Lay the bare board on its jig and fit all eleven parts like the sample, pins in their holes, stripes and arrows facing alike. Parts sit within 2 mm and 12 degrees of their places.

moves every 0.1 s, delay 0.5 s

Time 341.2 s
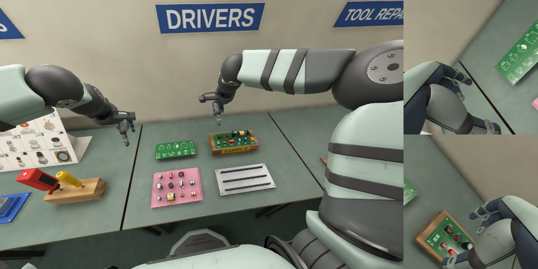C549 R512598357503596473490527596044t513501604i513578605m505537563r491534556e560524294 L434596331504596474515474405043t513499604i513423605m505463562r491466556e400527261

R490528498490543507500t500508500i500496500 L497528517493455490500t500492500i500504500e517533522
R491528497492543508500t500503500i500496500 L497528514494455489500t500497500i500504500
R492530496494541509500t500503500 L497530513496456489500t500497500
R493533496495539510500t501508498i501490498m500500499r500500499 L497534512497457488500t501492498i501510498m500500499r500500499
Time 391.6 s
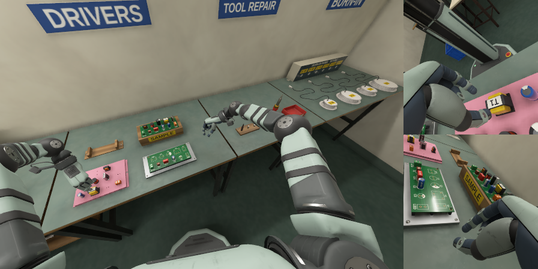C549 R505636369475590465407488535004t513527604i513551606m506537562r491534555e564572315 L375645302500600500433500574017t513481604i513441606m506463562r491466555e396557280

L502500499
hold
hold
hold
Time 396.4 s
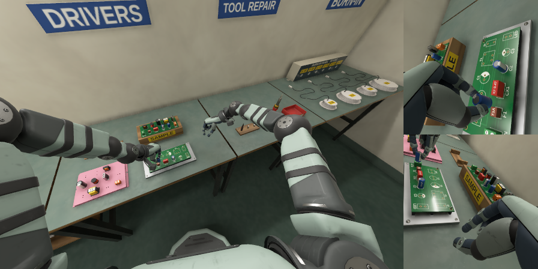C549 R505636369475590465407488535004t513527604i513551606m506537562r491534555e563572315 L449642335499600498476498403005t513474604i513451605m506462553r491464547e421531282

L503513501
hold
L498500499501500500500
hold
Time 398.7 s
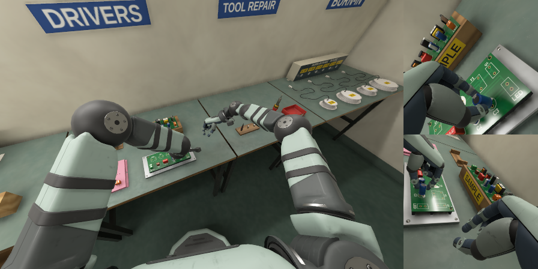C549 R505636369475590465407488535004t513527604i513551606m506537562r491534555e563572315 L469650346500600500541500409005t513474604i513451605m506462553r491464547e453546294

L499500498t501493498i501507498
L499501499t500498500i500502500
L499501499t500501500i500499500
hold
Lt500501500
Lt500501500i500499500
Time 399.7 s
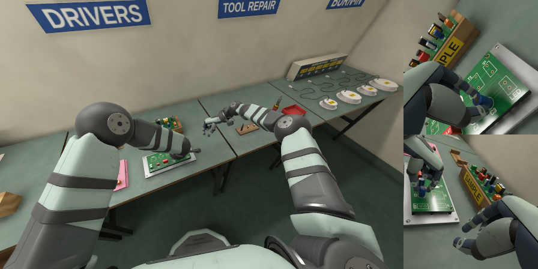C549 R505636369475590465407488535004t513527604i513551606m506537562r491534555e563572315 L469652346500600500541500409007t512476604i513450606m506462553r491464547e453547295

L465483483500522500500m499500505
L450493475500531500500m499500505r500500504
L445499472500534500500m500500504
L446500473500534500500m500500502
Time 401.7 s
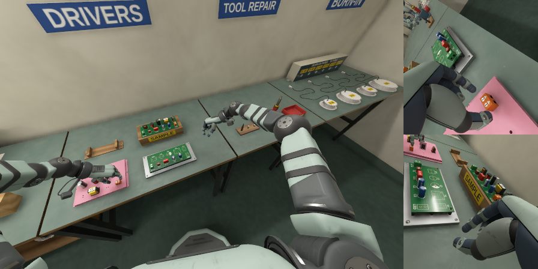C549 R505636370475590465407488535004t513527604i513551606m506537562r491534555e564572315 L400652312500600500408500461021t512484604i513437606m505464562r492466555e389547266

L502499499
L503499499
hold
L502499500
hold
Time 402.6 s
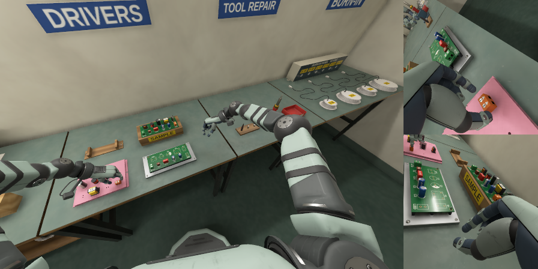C549 R505636370475590465407488535004t513527604i513551606m506537562r491534555e564572315 L400653312500600500408500462021t512484604i513437606m505464562r492466555e389548266

L500508500t500496500i500506500
L501504499t500496500i500506500
Lt500496500i500506500
Lt500496500i500506500
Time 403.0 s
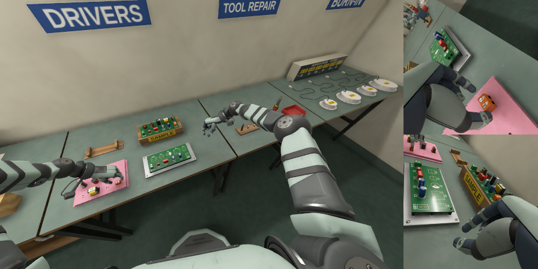C549 R505636370475590465407488535004t513527604i513551606m506537562r491534555e564572315 L400654312500600500408500462020t512484604i513438606m505464562r492466555e389548267

Lt500499500i500504499
Lt501494499i501507498m500500499r500500499
Lt501490497i502511496m500500497r500500497
L501497499t501488497i502511496
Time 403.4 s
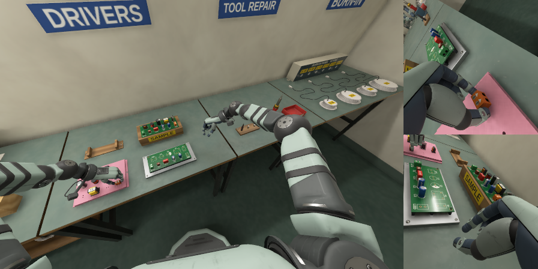C549 R505636369475590465407488535004t513527604i513551606m506537562r491534555e564572315 L400657312500600500408500462011t512479604i513445606m505464562r492466555e388551268

L501495499t501487497i502512496m500500497
L501492499m500500497r500500498
L501488499r500500498
L504477501500498500500m500500497r500500498
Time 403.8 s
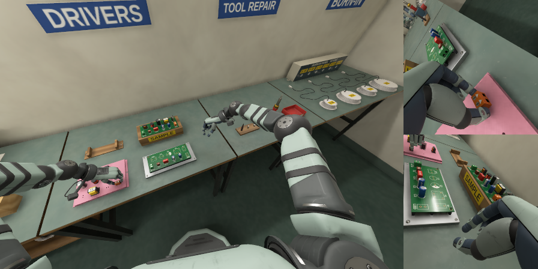C549 R505636370475590465407488535004t513527604i513551606m506537562r491534555e564572315 L400657312500600500408500462010t512478605i513448606m505464562r492466555e388551268

L510468503500494500500
L528471512500484500500m500500497r500499498
L546482521500474500500
L557491526500468500500
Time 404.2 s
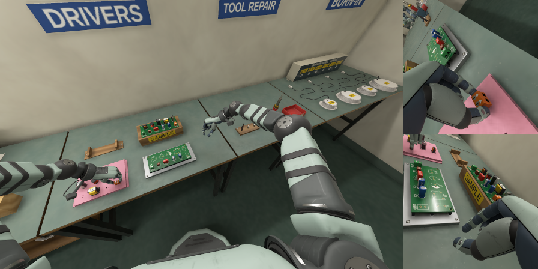C549 R505636369475590465407488535004t513527604i513551606m506537562r491534555e564572315 L400655312500600500408500462009t513478605i513448605m505463558r492466552e388550268

L560496528500466499500m500499498r500499498
L560499528500466499500
L559500527500466500500
L560499527501465500500
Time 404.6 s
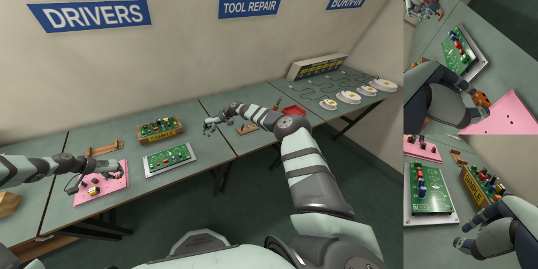C549 R505636370475590465407488535004t513527604i513551606m506537562r491534555e564572315 L408645316500600500415500447009t513478605i513448605m505463555r492465549e391541265

L561499527501465499500
L561499527501465499500
L560499528500465499500
L559500527500465500500
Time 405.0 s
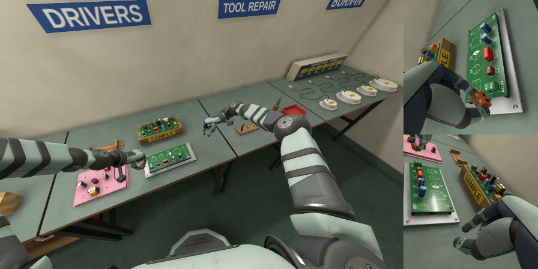C549 R505636370475590465407488535004t513527604i513551606m506537562r491534555e564572315 L432644328500600499449499414010t513478605i513448605m505462553r491464547e401536272

L556503525501467500500e570529516
L541513517501475500500e543537516
L522521510501485499500e517539516
L506517504501493500500e502528511
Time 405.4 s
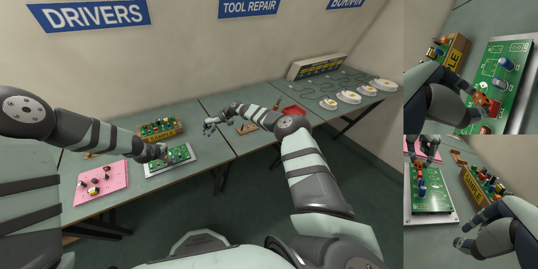C549 R505636369475590465407488535004t513527604i513551606m506537562r491534555e564572315 L457644339500600499496499400010t513478605i513448605m505462553r491464547e429534286

Le497515506
L498500499
hold
hold
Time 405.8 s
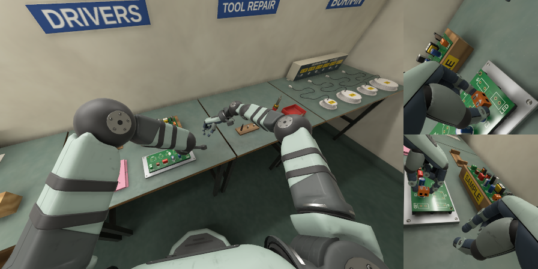C549 R505636369475590465407488535004t513527604i513551606m506537562r491534555e563572315 L477647348500600500536500407010t513477605i513448605m505462553r491464547e455544293

hold
hold
hold
L498499498
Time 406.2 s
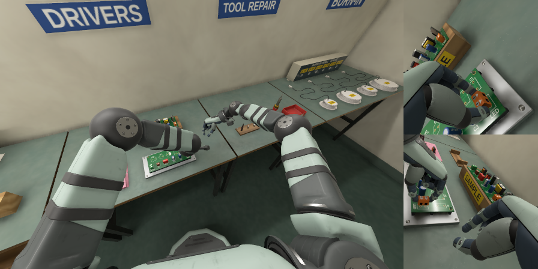C549 R505636369475590465407488535004t513527604i513551606m506537562r491534555e563572315 L478651349500600500539500408010t513477605i513448605m505462553r491464547e456551296

L497499498
hold
hold
hold
hold
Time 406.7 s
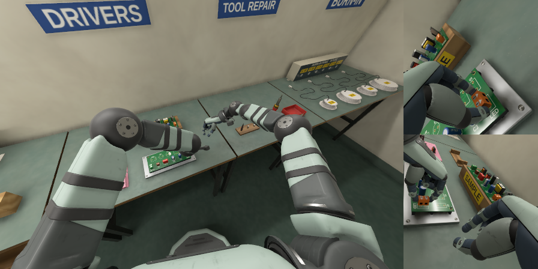C549 R505636369475590465407488535004t513527604i513551606m506537562r491534555e563572315 L478651349500600500539500408010t513477605i513448605m505462553r491464547e456551296

L499501500
L499503500
L499503499
L499502499
L499503499
L499503499
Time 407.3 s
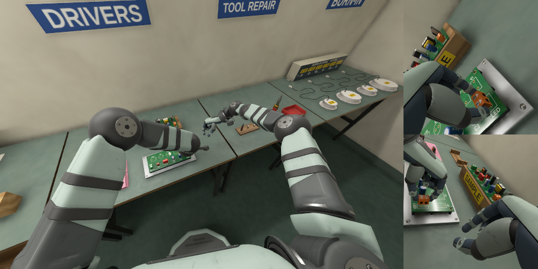C549 R505636369475590465407488535004t513527604i513551606m506537562r491534555e563572315 L477651349500600500539500408010t513477605i513448605m505462553r491464547e455551296

hold
hold
hold
L499501498t501492498i501507498
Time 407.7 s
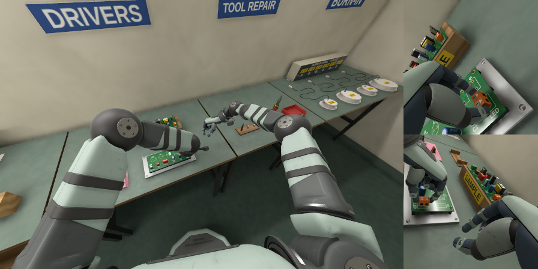C549 R505636369475590465407488535004t513527604i513551606m506537562r491534555e563572315 L477652349500600500539500408010t513477605i513448605m505462553r491464547e455552297

L499502499t500499500i500501500
Lt500501500i500499500
hold
Lt500501500i500499500
Lt500501500
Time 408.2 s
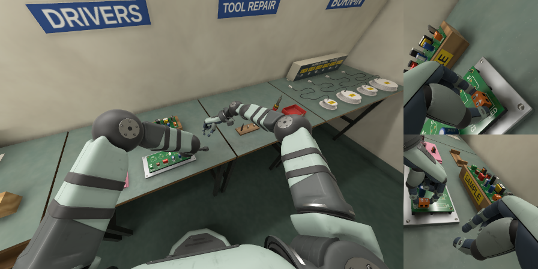C549 R505636369475590465407488535004t513527604i513551606m506537562r491534555e563572315 L477653350500600500539500408010t513477605i513448605m505462553r491464547e456553297

L499498499t500504500i500496500
L499495498t500505500i500493500m500500503r500501503
L495483497t500504500m500500504r500502505
L487473496t500501500m500500505r500502506
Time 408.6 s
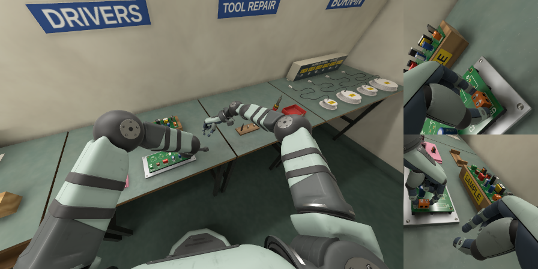C549 R505636369475590465407488535004t513527604i513551606m506537562r491534555e563572315 L477654350500600500539500408012t512479605i513446606m505462553r491464547e456553297

L468476493m500500505r500501505
L450486489m500500505
L439495487m500501504r500500502
L437498487t500499500m500500502
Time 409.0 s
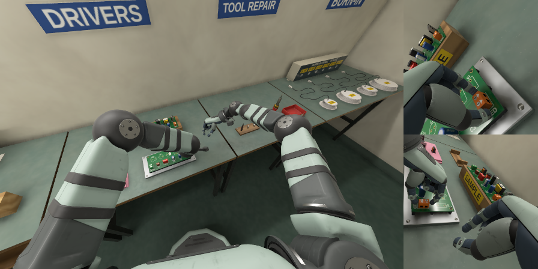C549 R505636369475590465407488535004t513527604i513551606m506537562r491534555e563572315 L477653349500600500539500408017t512482605i513443606m505462553r492464548e456553297

L438499487m500500501
L439499487m500500501
L439499486
L438499486e449500477
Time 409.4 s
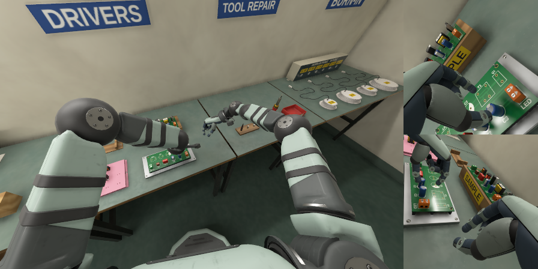C549 R505636369475590465407488535004t513527604i513551606m506537562r491534555e563572315 L465644347500600500539501408020t512483605i513439606m505463560r492466554e445543294

L438499487e451503474
L438500487e455504471
L439500487e460505470
L439499487e463506469
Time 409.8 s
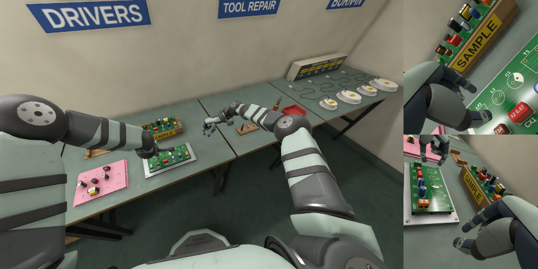C549 R505636369475590465407488535004t513527604i513551606m506537562r491534555e564572315 L440644342500600500539500408019t512483605i513439606m505463562r492466555e425539288

L439498487500501501500e467507469
L441500487
L450508489
L463515491
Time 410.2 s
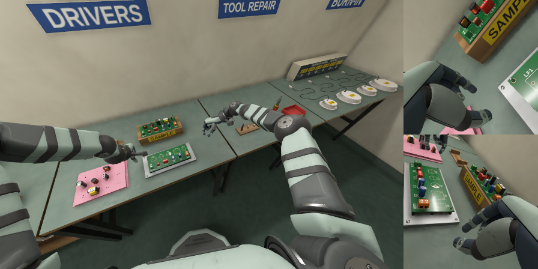C549 R505636369475590465407488535004t513527604i513551606m506537562r491534555e564572315 L414644337500600500539500408019t512482605i513439606m505463562r492466555e405539277

L480516494
L494511498
L501506499
hold
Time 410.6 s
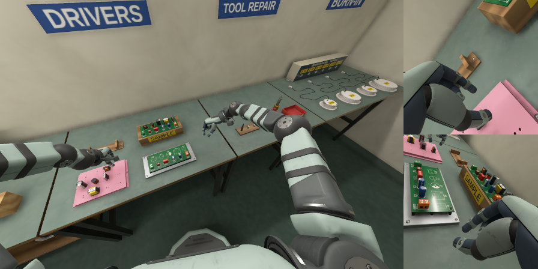C549 R505636370475590465407488535004t513527604i513551606m506537562r491534555e564572315 L389645332500600500538500408019t512482605i513439606m505463562r492466555e390542264

hold
hold
hold
hold
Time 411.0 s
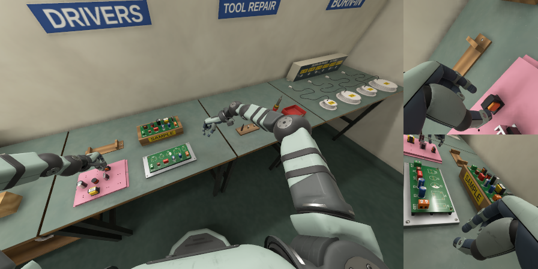C549 R505636370475590465407488535004t513527604i513551606m506537562r491534555e564572315 L379651330500600500538500408019t512482605i513439606m505463562r492466555e386547262

L503498500
hold
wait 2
L500505498t500496500i500505500
L499510498t500494500i500507500
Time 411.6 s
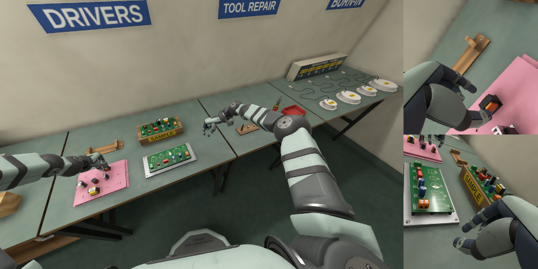C549 R505636370475590465407488535004t513527604i513551606m506537562r491534555e564572315 L379651330500600500538500408019t512482605i513439606m505463562r492466555e386547262

L499512498
L500510499t500495500i500507500
L501505499t500495500i500507500
Lt500495500i500507500
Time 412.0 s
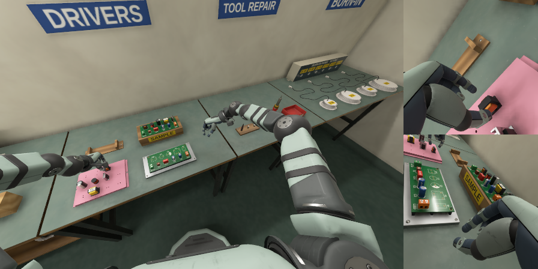C549 R505636370475590465407488535004t513527604i513551606m506537562r491534555e564572315 L379651330500600500538500408019t512482605i513439606m505463562r492466555e386547263

Lt500498499i500504499
Lt500494498i501507497m500500499
Lt501489497i502511496m500500497r500500498
Lt501487496i502512495
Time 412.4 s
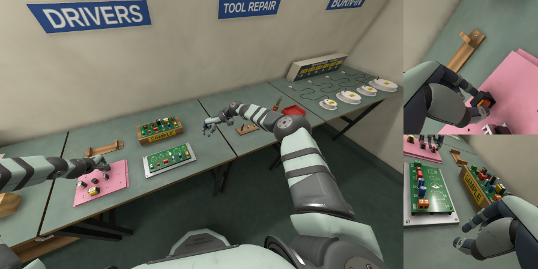C549 R505636369475590465407488535004t513527604i513551606m506537562r491534555e564572315 L379656330500600500538500408008t513476605i513447606m505463562r492466555e386550264

L501497499i502512496m500500497r500500497
L501494499t501487496m500500497
L501492499r500500498
L502489499t501488497m500500497r500500498
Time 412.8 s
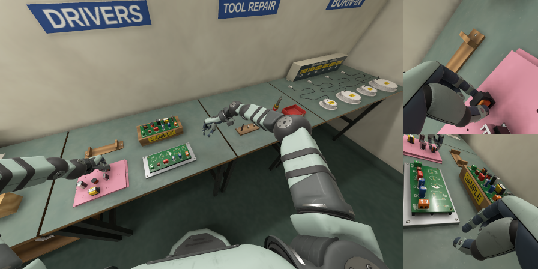C549 R505636369475590465407488535004t513527604i513551606m506537562r491534555e564572315 L379656330500600500538500408007t512476605i513449606m505463562r492466555e386551264

L510484501
L521480504i502513496m500500497r500500498
L537483508
L551488511m500500498r500499498
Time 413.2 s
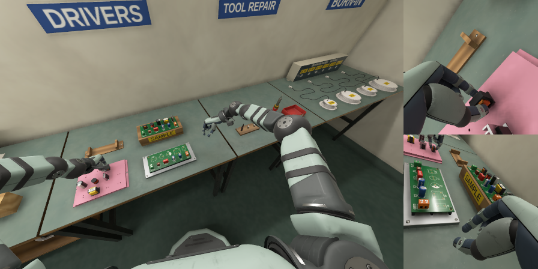C549 R505636369475590465407488535004t513527604i513551606m506537562r491534555e564572315 L379655330500600500538500408006t513475604i513449606m506463558r492466552e386550264

L559492513e527492528
L560492513i502512496m500499498
L559493512
L559493512500499499500r500499499
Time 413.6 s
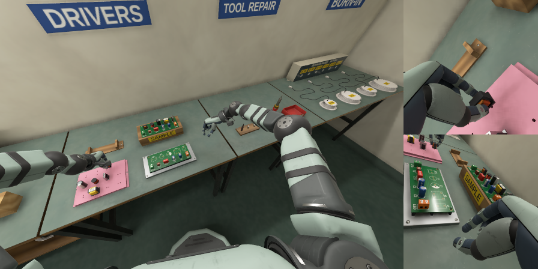C549 R505636370475590465407488535004t513527604i513551606m506537562r491534555e564572315 L384649331500600500538500408006t512475605i513449606m506463555r492466550e388546264

L559495512
L556498512
L540509508
L522518504
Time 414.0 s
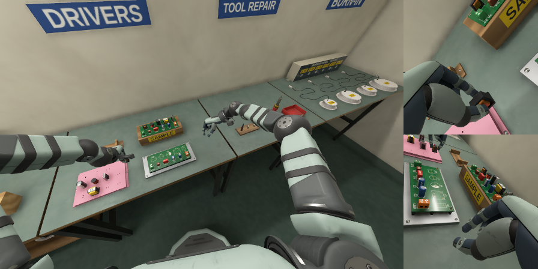C549 R505636369475590465407488535004t513527604i513551606m506537562r491534555e564572315 L408645337500600500538500408006t512475605i513449606m506462553r492465548e398541273

L507515501
L501506499
L499501499
hold
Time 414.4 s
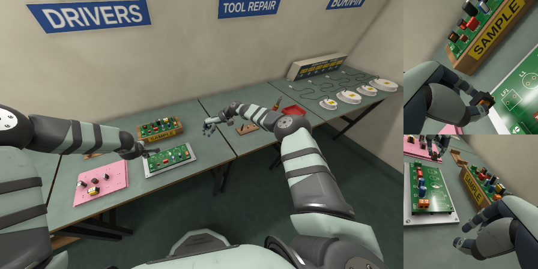C549 R505636369475590465407488535004t513527604i513551606m506537562r491534555e563572315 L431644342500600500539500408007t512475605i513449606m506462553r492465547e415539285

hold
hold
hold
hold
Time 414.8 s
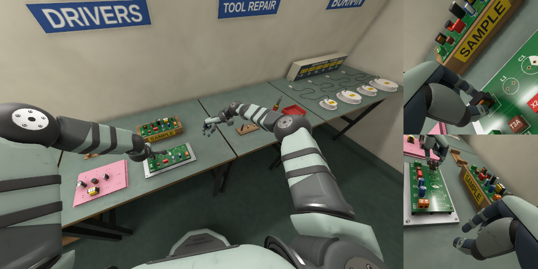C549 R505636369475590465407488535004t513527604i513551606m506537562r491534555e564572314 L435649342500600500539500408007t512475605i513449606m506462553r492465547e421543289

L499499498
hold
hold
hold
L500500499
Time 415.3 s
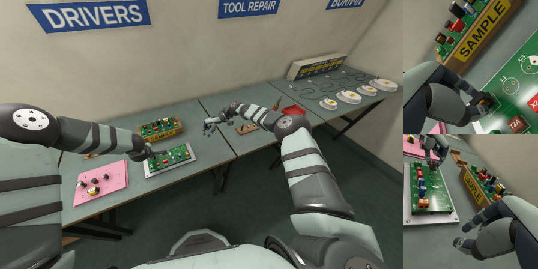C549 R505636369475590465407488535004t513527604i513551606m506537562r491534555e564572315 L434650343500600500539500408007t512475605i513449606m506462553r492465547e421543289

L500502499500499500500
L500503499
L500503498
L500503498
L500503498
L500502499
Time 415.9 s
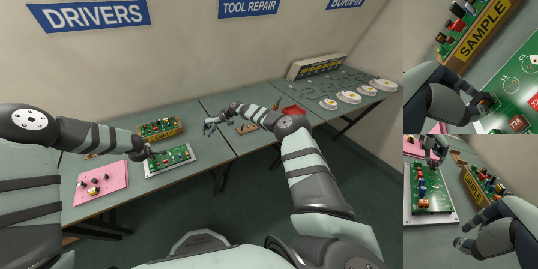C549 R505636369475590465407488535004t513527604i513551606m506537562r491534555e564572315 L434650343500600500539500408007t512475605i513449606m506462553r492465547e420543289

hold
hold
hold
L500500499t501494498i501506498
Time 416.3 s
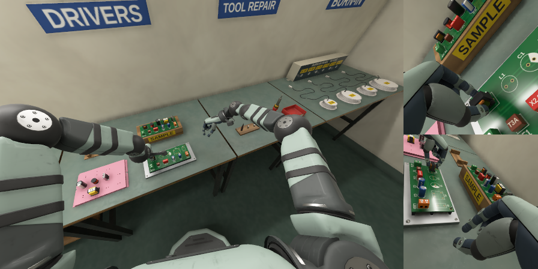C549 R505636369475590465407488535004t513527604i513551606m506537562r491534555e564572315 L434651342500600500540500408007t512475605i513449606m506462553r492465547e421544290

L500502499t500501500i500501500
Li500499500
hold
Lt500501500i500499500
Li500499500
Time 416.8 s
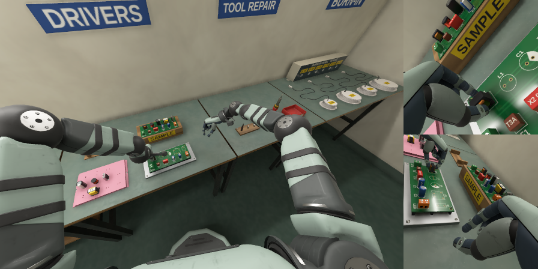C549 R505636369475590465407488535004t513527604i513551606m506537562r491534555e564572315 L434652342500600500540500408006t512475605i513449606m506462553r492465547e421545290

L500498499t500505500i499495500m500500501
L499494498t500507500i499491499m500500502r500501504
L493483494t500509499i500489499m500501506r500502505
L484474488t500508500i500491500m500501507r500502505
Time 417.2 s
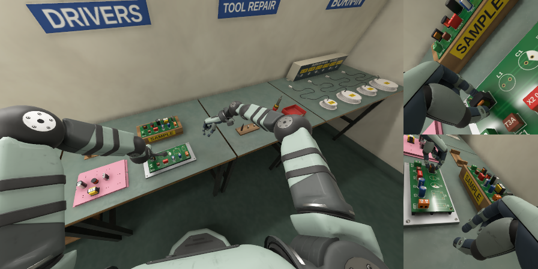C549 R505636369475590465407488535004t513527604i513551606m506537562r491534555e564572315 L434652342500600500540500408010t512477605i513447606m506462553r492465547e421546291

L467479476t500504500m500501506r500501504
L452490466m500500504r500500503e455491467
L445497461i500499500e448498460
L443499460500501500500e448502453
L444499460m500500501r500500501e452505447
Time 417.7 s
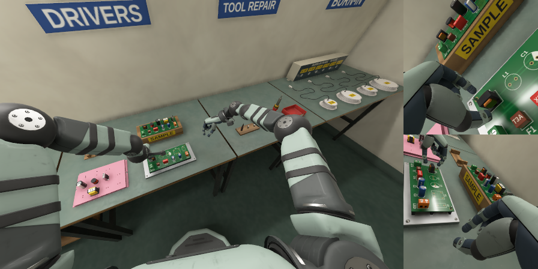C549 R505636369475590464407488535004t513527604i513551606m506537562r491534555e563572314 L432648341500600500540500408021t512484604i512438605m506463556r492466551e420543289

L445499460500500501500e457508441
L445499460500500501500e463510437
L447500460
L453507464e486506459
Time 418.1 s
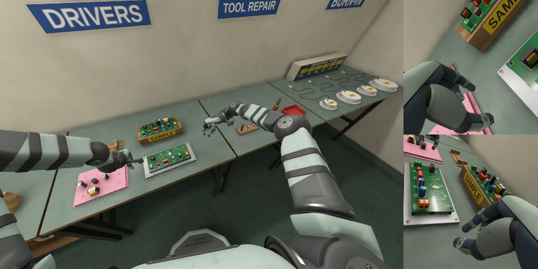C549 R505636369475590465407488535004t513527604i513551606m506537562r491534555e564572315 L413644328501600500540500408026t512487605i512434606m506463561r492466555e403537275

L462513471e497500485
L477514483e501499504
L492512493e500502510
L499507497e499504506
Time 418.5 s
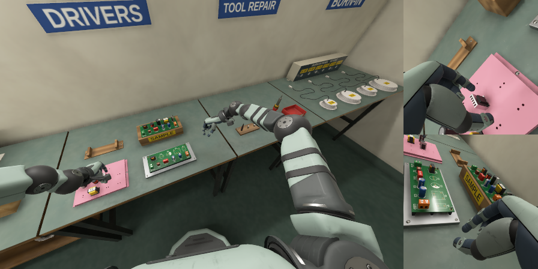C549 R505636370475590465407488535004t513527604i513551606m506537562r491534555e564572315 L390644312501600500539500408026t512487605i512434606m506463562r492467555e384540250

Le500502503
hold
L501499499
L501500500500501500500t500498500i500503500
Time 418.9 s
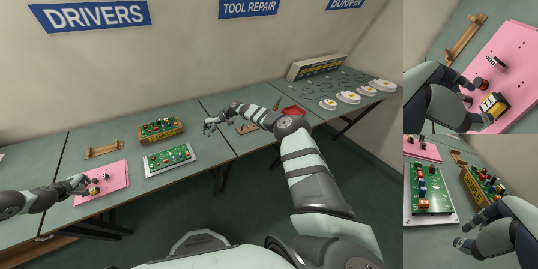C549 R505636370475590465407488535004t513527604i513551606m506537562r491534555e564572315 L377649302500600500539500408026t512487605i512434606m506463562r492467555e381541240

L502505500t500494500i500506500
L502510500
L502511499t500495500i500506500
L501508499t500495500i500507500
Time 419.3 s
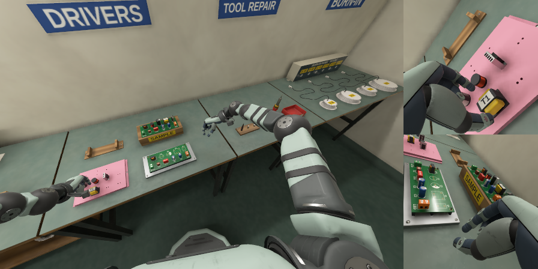C549 R505636370475590465407488535004t513527604i513551606m506537562r491534555e564572315 L376650302500600500539500408026t512487605i512434606m506463562r492467555e381542241

L501504498t500495500i500507500
L501501499t500498500
Lt501496499i501506498
Lt501491498i502510497m500500498r500500498
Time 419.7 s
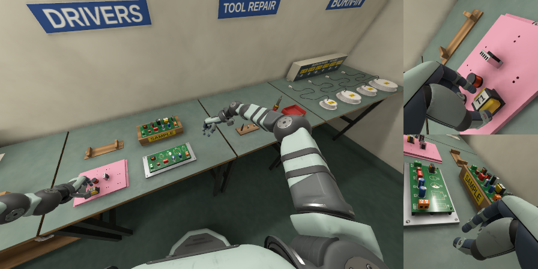C549 R505636370475590465407488535004t513527604i513551606m506537562r491534555e564572315 L377653302500600500538500408018t512482605i512439606m506463562r492467555e380544242

Lt501487497i502512496m500500497
Lr500500497
L501497499t501487497i502512497m500500497
L501495499m500500497r500500498
L501492499r500500498
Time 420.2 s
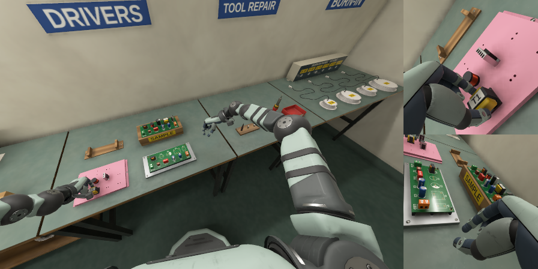C549 R505636370475590465407488535004t513527604i513551606m506537562r491534555e564572315 L377655302500600500538500408015t512481605i512444606m506463562r492467555e379546242

L502489499m500500497r500500498
L506479502
L514470507m500500498r500500498e518473510
L531475518m500500498r500499498e524474528
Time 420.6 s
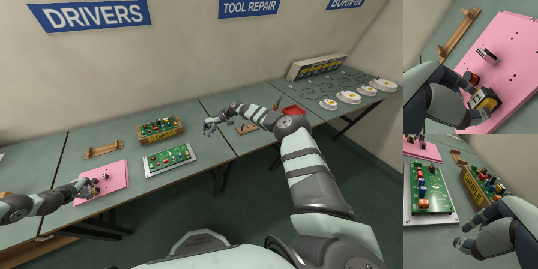C549 R505636370475590465407488535004t513527604i513551606m506537562r491534555e564572315 L377655302500600500538500408013t512480605i513444605m506463559r492466552e379546242

L548486528e526483544
L556495533
L557497534m500499499r500499499
L557498533
